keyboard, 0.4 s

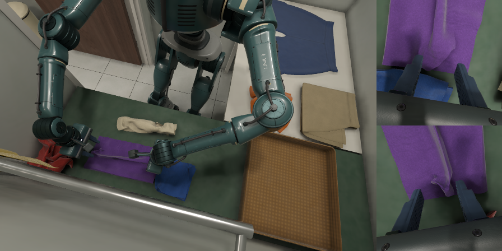R -348 691 160, 13 99 -4, -22 -1 -98, 47. L -108 693 118, -31 95 6, 22 1 98, 46. Base. Camera 1530, 4 93 36, 100 -5 0

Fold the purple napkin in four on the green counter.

R> d7 r26 w9 e10 L> a1 r25 s7 k4 e11 l5
